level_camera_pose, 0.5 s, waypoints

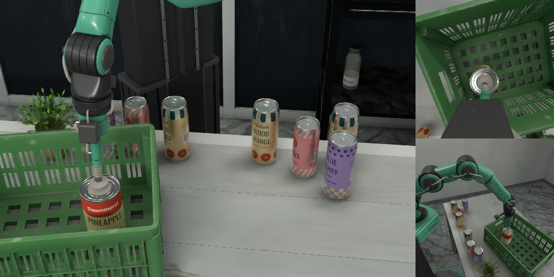R -222 762 846, -6 99 -12, -100 -5 9, 0. Camera 887, -2 61 80, 100 3 0
R444691461494599488400495509000

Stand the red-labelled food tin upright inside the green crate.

R444692461494599488400495509000
